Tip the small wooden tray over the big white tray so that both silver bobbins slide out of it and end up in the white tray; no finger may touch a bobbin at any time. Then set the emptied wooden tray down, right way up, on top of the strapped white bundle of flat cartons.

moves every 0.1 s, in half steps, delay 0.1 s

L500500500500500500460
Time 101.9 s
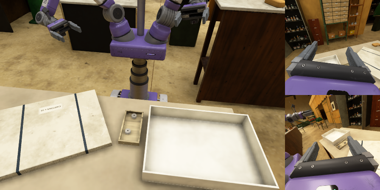C543 R413604469578507438438515423094e404546542 L544568425465507407411527536094e568531547

L494508496504502502460
L486522492508506504460
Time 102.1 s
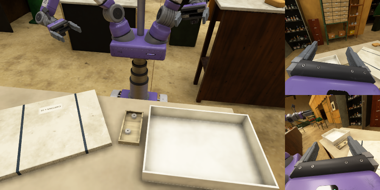C543 R413604469578507438438515423094e404546542 L544568425464507407411526536094e568531547

L474540486516510506500
L460558480524514508460
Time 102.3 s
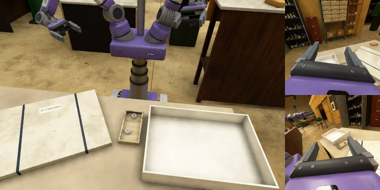C543 R413604469578507438438515423094e404546542 L542572424461510408411523540077e569531545

L450570478528514508460
L446578478532512506466
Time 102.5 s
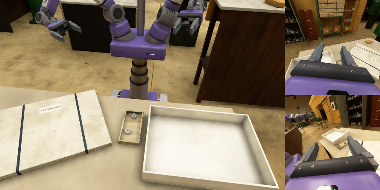C543 R413604469578507438438515423094e404546542 L537579421456518412413516547049e569532540

L444582478534508502500
L442584480536502498500
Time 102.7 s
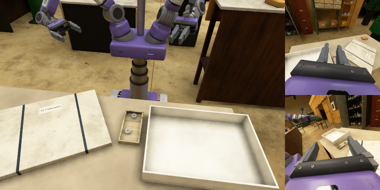C543 R413604469578507438438515423094e404546542 L531588419452528417415508552022e569533533

L438586484536498496500
L440586486534496494500
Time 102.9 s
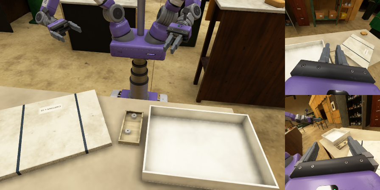C543 R413604469578507438438515423094e404546542 L523600416453543423415500552022e567535523

L442586488532494492500
L444584490532490488500
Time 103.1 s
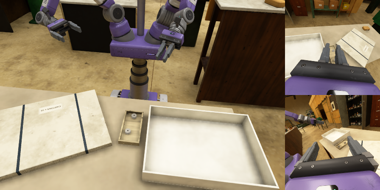C543 R413604469578507438438515423094e404546542 L518607415455551427414497551022e566536519

L444584492532488486500
L444584494530486486500
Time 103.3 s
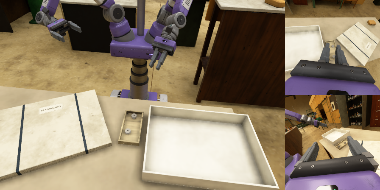C543 R413604469578507438438515423094e404546542 L511617414460562432412495547022e562538512

L446586494528482488500e420520444
L448586494526482488500e416528444
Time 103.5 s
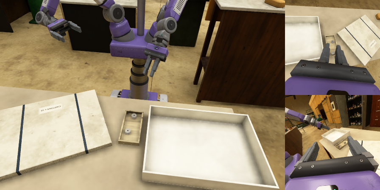C543 R413604469578507438438515423094e404546542 L505626413467571438409494541022e556541505

L448586494524482486500e424538444
L450588494524480488500e428548444
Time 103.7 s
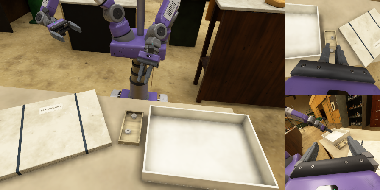C543 R413604469578507438438515423094e404546542 L499636412475579443406495534022e547544499

L452590494522480490500
L454590496518482490500
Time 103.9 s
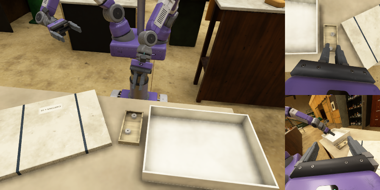C543 R413604469578507438438515423094e404546542 L494646412483585449404496526022e539549492

L454590496514484492500
L458590492512486494500
